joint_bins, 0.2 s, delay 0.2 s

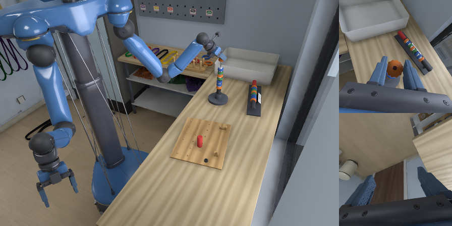R joints 23 20 110 0 -108 -23, 548 -417 241, 35 -15 -93, 3 99 -15, 94. L joints 57 26 111 -16 -94 -165, 344 734 339, 12 70 -71, 98 -18 0, 36. Torso joints 716. Base. Camera 1205 -366 1003, -62 47 -63, 64 77 -6

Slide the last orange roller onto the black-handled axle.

128 128 128 128 128 128 255 128 121 124 128 138 131 72 128 128 128 128
